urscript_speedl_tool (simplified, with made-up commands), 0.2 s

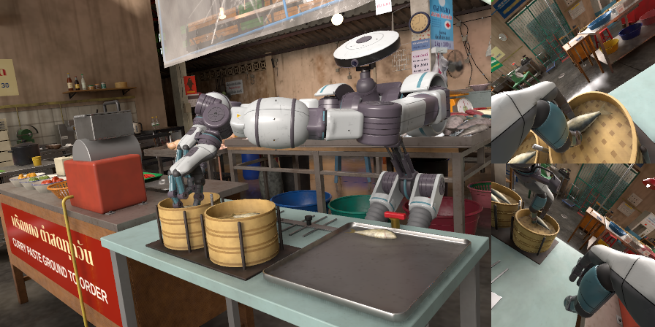R -204 226 1376, 0 100 0, -70 0 -71, 34, tips 21 31 153, 30 85 154, 5 85 154. L -184 262 1051, -3 100 -7, 70 7 71, 16, tips 22 -34 153, 23 -84 154, 9 -56 78. Base. Camera 379, -2 15 99, 99 11 0

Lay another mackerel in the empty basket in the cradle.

right: speedl(in_tool([0.000, 0.000, 0.000, 0.00, 0.00, 0.00]), a=5)
right: rq_move(183)
right: set_thumb([0.000, 0.000, 0.000])
right: set_index([0.000, 0.000, 0.000])
right: set_middle([0.000, 0.000, 0.000])
left: speedl(in_tool([-0.001, -0.002, 0.007, 0.00, 0.00, 0.00]), a=5)
left: rq_move(254)
left: set_thumb([0.000, 0.000, 0.000])
left: set_index([0.000, 0.000, 0.000])
left: set_middle([0.000, 0.000, 0.000])
set_base([0.000, 0.000, 0.00])
